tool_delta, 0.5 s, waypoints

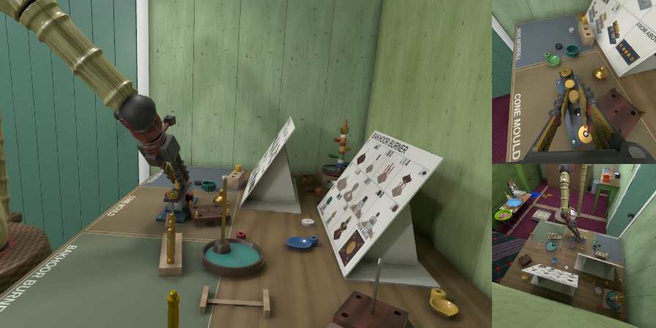R -184 274 960, 21 73 65, 95 0 -31, 22. Base. Camera 374, 1 22 97, 100 -6 0

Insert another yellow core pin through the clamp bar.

R496499504501499500515 B500500500
